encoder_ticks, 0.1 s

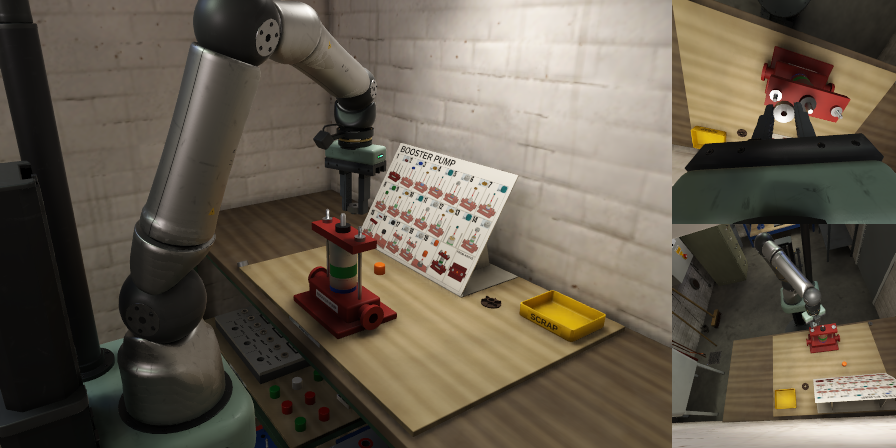R joints 44 17 73 109 -18 67 -167, 445 130 266, 1 0 -100, -37 93 0, 28. Torso joints 487. Base. Camera -92 -689 597, 48 80 -35, 85 -52 -1
2551,2246,2876,3285,1843,2806,151,28,487,0,0,2048

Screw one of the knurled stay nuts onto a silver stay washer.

2592,2284,2920,3301,1797,2801,175,0,486,0,0,2048
